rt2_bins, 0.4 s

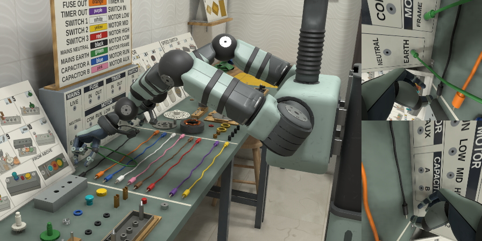R 658 -156 42, 13 -57 -81, 98 21 1, 11, tips 12 23 104, 13 56 105, 6 36 62, -9 34 55. L 635 230 46, 1 59 -81, -100 0 -1, 11, tips 12 -23 105, 13 -56 105, 5 -36 62, -9 -34 55. Base. Camera -43 1190 566, 34 -88 -32, -93 -37 3

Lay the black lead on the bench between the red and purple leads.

0 128 127 125 128 128 128 221 128 128 128 128 128 128 128 128 128 128 128 128 127 128 125 128 128 128 223 128 128 128 128 128 128 128 128 128 128 128 128 128 128 128
